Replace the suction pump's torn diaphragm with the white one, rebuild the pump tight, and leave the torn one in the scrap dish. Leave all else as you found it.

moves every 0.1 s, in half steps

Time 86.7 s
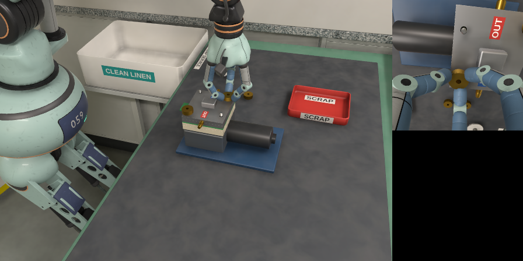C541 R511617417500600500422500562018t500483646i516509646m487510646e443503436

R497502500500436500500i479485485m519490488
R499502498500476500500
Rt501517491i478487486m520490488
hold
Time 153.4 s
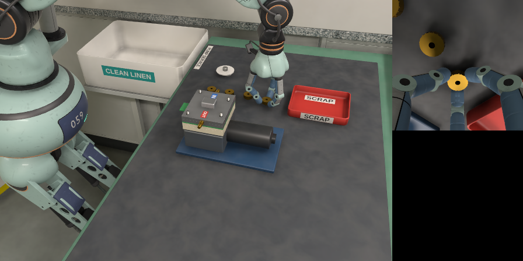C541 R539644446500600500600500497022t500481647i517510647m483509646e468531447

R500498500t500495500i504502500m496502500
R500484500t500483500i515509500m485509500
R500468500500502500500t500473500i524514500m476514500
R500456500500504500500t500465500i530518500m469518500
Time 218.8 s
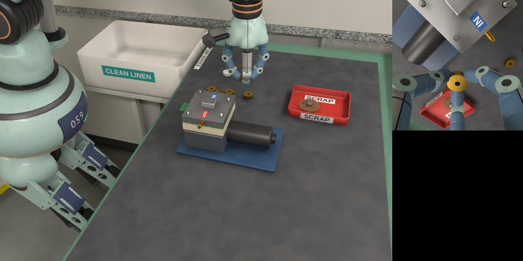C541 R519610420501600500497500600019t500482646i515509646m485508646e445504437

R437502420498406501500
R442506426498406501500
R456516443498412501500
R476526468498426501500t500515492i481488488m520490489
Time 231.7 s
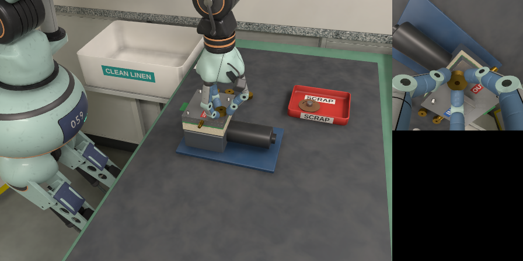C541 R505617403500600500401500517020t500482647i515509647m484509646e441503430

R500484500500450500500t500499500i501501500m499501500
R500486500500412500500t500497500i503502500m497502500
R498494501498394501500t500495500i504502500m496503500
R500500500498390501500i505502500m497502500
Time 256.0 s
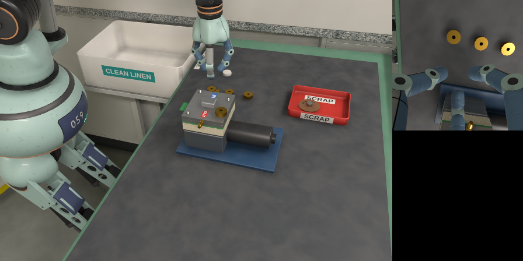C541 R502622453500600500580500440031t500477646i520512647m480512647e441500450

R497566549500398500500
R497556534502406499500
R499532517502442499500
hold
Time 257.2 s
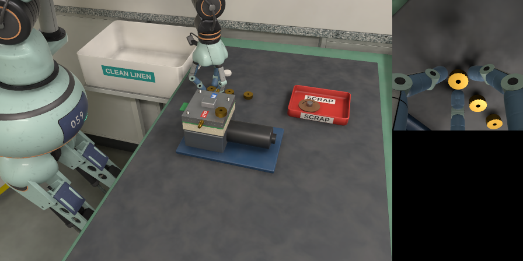C541 R501643462500600500600500510031t500477646i520512647m480512647e452510454

R500504500
hold
hold
Rt500505500i496498500m504497500
hold
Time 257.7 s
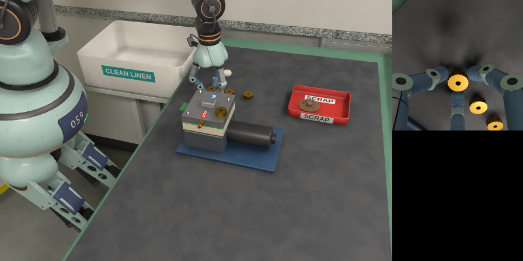C541 R501644462500600500600500510027t500479647i519511647m481511647e453510454

Rt500505500i496498500m504497500
Rt500505500i496497500m505497500
Rt500503499i496498498m504498498
Rt500508496i489493494m511494494
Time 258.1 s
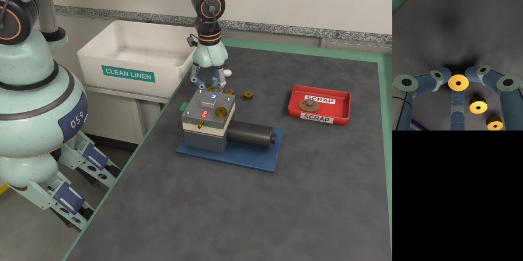C541 R501644462500600500600500510021t500482647i517510647m484510647e453510454

Rt500514493i482490489m518489489
Rt500516492i480489488m520488488
R500490500500488500500
R500470500500466500500m519489489
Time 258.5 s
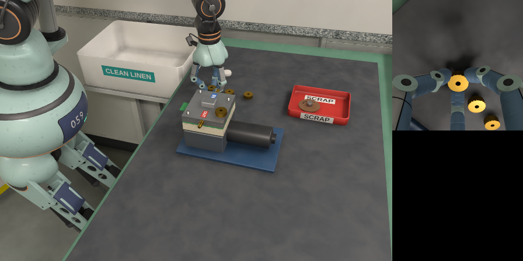C541 R501642462500600500599500517019t500483646i516509646m485509646e452509454

R499448493500438500500
R497430481500412500500
R493420467498396501500
R490418451498388501500
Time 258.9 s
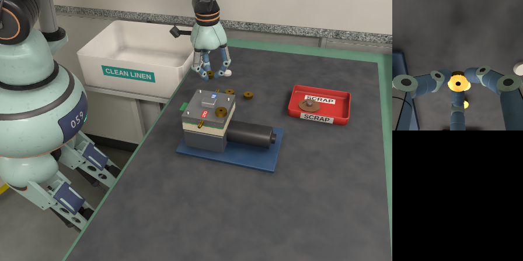C541 R500627457500600500565500576019t500483646i516509646m485509646e443501451

R488424442500390500500
R487426438500388500500
R486438431497388500500
R482456421497388500500
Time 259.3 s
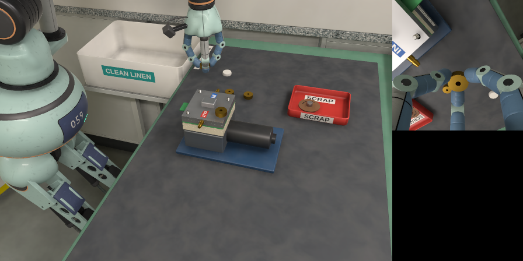C541 R498613444501600500497500600019t500483646i516509646m485509646e432494446

R481478416498390501500
R482498418498388501500
R488516437497396500500
R494526468497414500500
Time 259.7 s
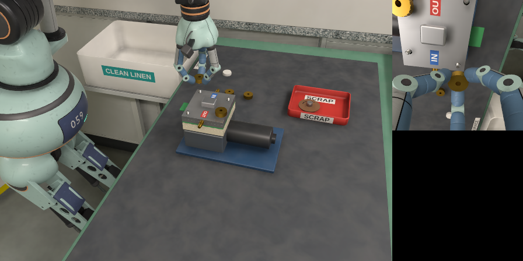C541 R494612428500600501426500567019t500483646i516509646m485509646e429493441

R498524488497440500500
R500512497500472500500t500515492i480490489m518488489
R499502498500492500500
hold
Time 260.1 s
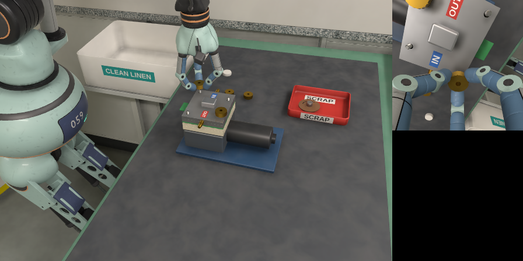C541 R494615426500600500410500544019t500483646i516509646m485509646e431494440

hold
R501502502
hold
R501504502
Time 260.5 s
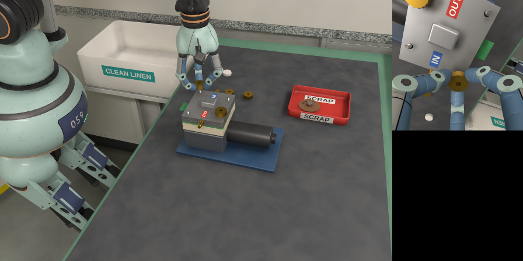C541 R494615426500600500410500544019t500483646i516509646m485509646e431494440

R500508500
R500510500
R500510500
R500508500500524500500
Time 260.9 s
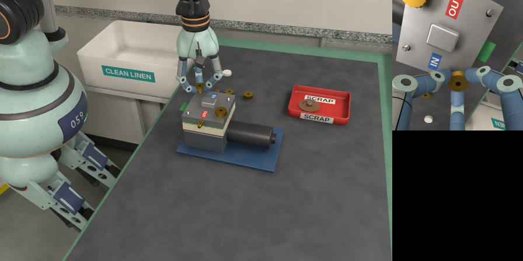C541 R494617426500600500410500544019t500483646i516509646m485509646e432495440

R500504500500566500500
R500504500500596500500
R500502500500606500500
R500502500500606500500
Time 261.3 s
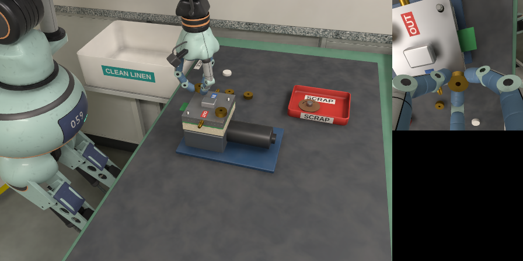C541 R494618426500600500453500588019t500483646i516509646m485509646e433495440

R500502503500604500500
R500502503502604499500
R500502500502606499500
R500502500500606500500
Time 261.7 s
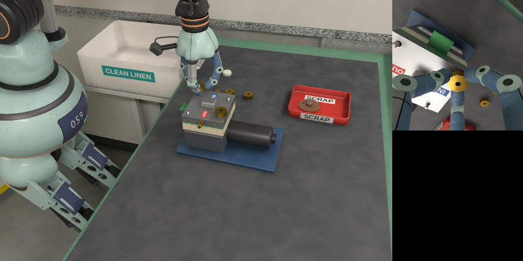C541 R494618426500600500529500596019t500483646i516508646m485508646e432495440

R501502502501606502500
R501502502503604500500
R501500502502608499500
R501500502500608500500
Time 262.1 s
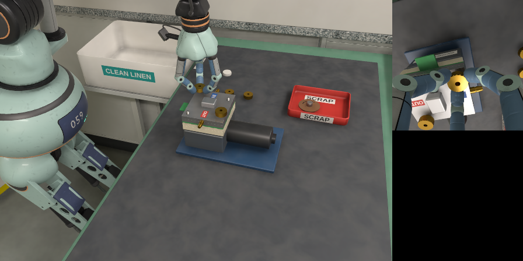C541 R494618426500600500593500536019t500483646i516508646m485508646e433495440

R501502502500606500500i481491490
R501502502500604500500
R501502502502604499500
R501502502502606499500
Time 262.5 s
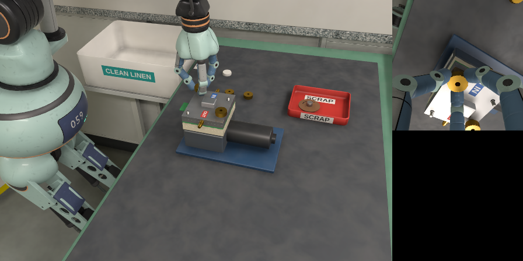C541 R494618426500600500591500459019t500483646i515509646m485508646e433495440

R501500502500606500500
R503502500500606500500
R502502499502606499500
R500502500502604499500
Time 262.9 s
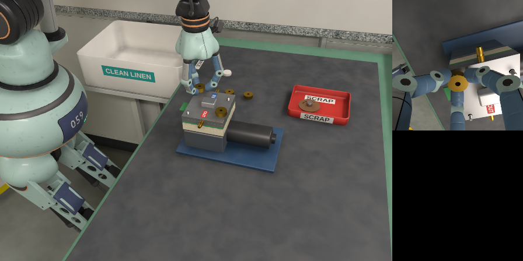C541 R494618426500600500534500406019t500483646i515509646m485508646e433495440

R501502502500604500500
R503500500500604500500
R502502499500606500500
R500502500500606500500
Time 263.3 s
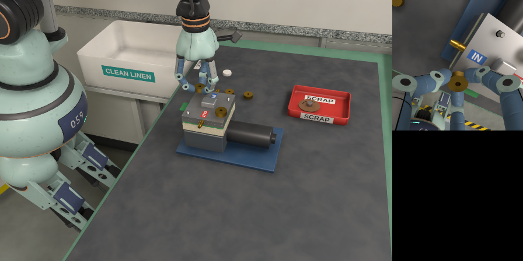C541 R494618426500600500467500406019t500483646i515509646m485508646e433495440

R500502500502606499500
R500502500502604499500
R500502500500604500500
R500502500500606500500
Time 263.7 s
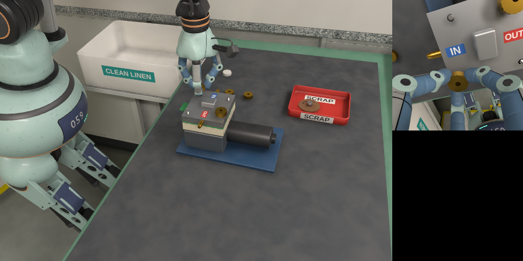C541 R494618426500600500406500467019t500483646i516509646m485509646e433495440

R500502500500596500500
R500502500500556500500
hold
R500502500500502500500
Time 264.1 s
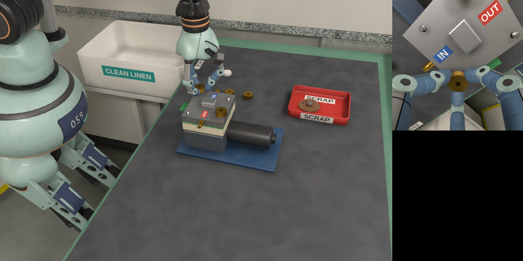C541 R494618426500600500400500502019t500483646i516509646m485509646e433495440

hold
Rt500511495i486493493m513491493
R500502500500496500500t500503498i496498498m504497498
R500502500500484500500t500499500i501501500m499501500
R500502500500446500500t500497500i503502500m497502500
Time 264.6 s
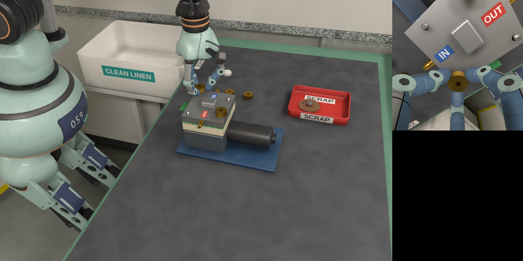C541 R494618426500600500400500492022t500481646i517510646m483509646e433495440

R500500500500408500500t500496500m497502500
R499500498500390500500
R499500498498390501500i501500500
R500500500498392501500i501500500m499501500
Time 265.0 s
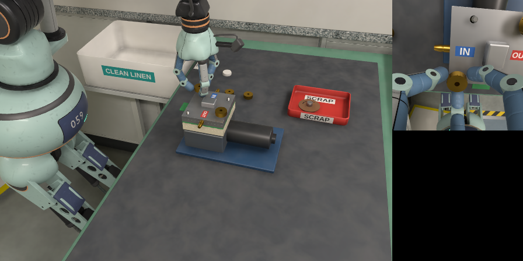C541 R494618426500600500437500422028t500478646i519511646m481511646e433495440

R501500502500390500500t500499500i501501500m499501500
R500500500500390500500
R500498500500390500500
R500498500500390500500i501500500
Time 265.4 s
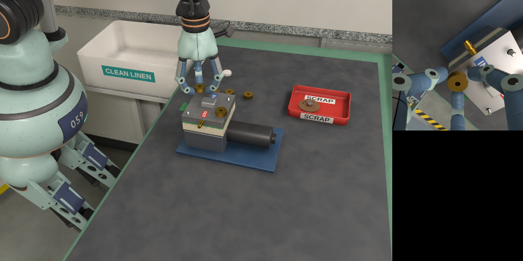C541 R494618426500600500505500400030t500477646i520512646m480512646e433495440

R500500500500390500500
R500500500500390500500
R500500500500390500500
R500500500500390500500
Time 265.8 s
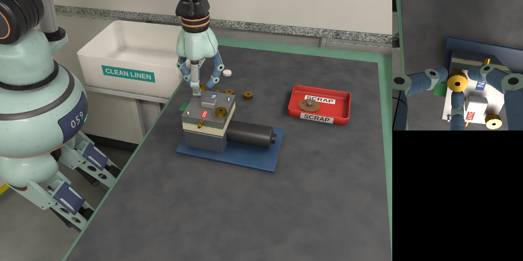C541 R494618426500600500583500445030t500477646i520512646m480512646e433495440

R500500500500390500500
R500500500498388501500
R500498500497390500500
R500498500500390500500
